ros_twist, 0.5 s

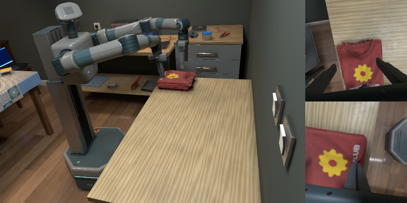R 605 94 862, 12 -2 -99, -98 14 -13, 4. L 764 93 956, 0 0 -100, -15 -99 0, 126. Base. Camera 866 -1427 1572, -20 84 -51, 98 17 -10

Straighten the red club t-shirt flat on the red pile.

right_twist: {linear: {x: -0.005, y: 0.000, z: 0.000}, angular: {x: 0.00, y: 0.00, z: 0.00}}
right_gripper: {position: 0.005}
left_twist: {linear: {x: 0.000, y: 0.000, z: 0.000}, angular: {x: 0.00, y: 0.00, z: 0.00}}
left_gripper: {position: 0.126}
cmd_vel: {linear: {x: 0.000, y: 0.000}, angular: {z: 0.000}}
